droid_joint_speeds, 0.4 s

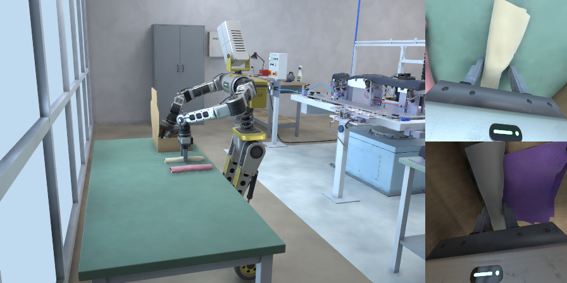R joints 69 13 -90 87 -130 79 -14, 487 8 29, 35 1 -94, -94 -4 -35, 29. L joints 69 64 -90 101 77 -73 41, 414 323 16, 0 0 -100, 4 -100 0, 56. Torso joints 460. Base. Camera 686 2169 580, -22 -94 -25, -98 22 2

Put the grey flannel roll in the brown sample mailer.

[0.00, 0.01, 0.00, 0.01, 0.00, 0.00, 0.00, 0.60, 0.00, 0.00, 0.00, 0.00, 0.00, 0.00, 0.00, 0.52, 0.000, 0.000, 0.000, 0.000]
